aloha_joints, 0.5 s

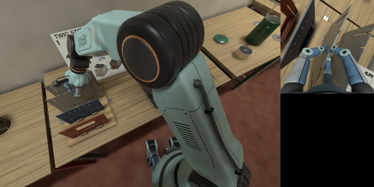R joints -42 32 84 29 51 5, 350 487 111, -22 46 -86, 94 33 -6, 0, tips 0 -9 146, 4 4 145, -4 4 144. Torso joints 197. Camera 41 203 615, 47 -6 -88, -12 -99 0
[-0.728, 0.562, 1.467, 0.510, 0.891, 0.079, 0.00, 0.000, -0.009, 0.146, 0.004, 0.004, 0.145, -0.004, 0.004, 0.144, 0.197]

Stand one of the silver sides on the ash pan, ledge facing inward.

[-0.731, 0.530, 1.442, 0.492, 0.937, 0.114, 0.28, 0.000, 0.021, 0.124, -0.027, -0.016, 0.112, 0.027, -0.015, 0.113, 0.197]
